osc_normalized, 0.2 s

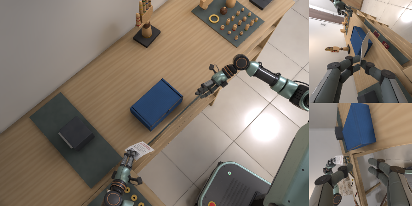R 523 -209 119, 39 77 -50, -27 -42 -86, 36, tips 0 -27 145, 12 26 146, -12 26 146. L 621 217 164, 24 -86 -44, -21 40 -89, 0, tips 0 7 144, 12 -7 146, -12 -6 146. Base. Camera 395 375 1402, 21 -31 -93, -84 -54 -1

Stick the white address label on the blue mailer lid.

[0.262, 0.074, 0.037, -0.068, 0.011, 0.076, 0.42, 0.000, 0.000, 0.000, 0.000, 0.000, 0.000, 0.000, 0.000, 0.000, 0.079, -0.261, 0.068, 0.026, 0.004, -0.008, 1.00, 0.000, 0.000, 0.000, 0.000, 0.000, 0.000, 0.000, 0.000, 0.000, 0.000, 0.000, 0.000]
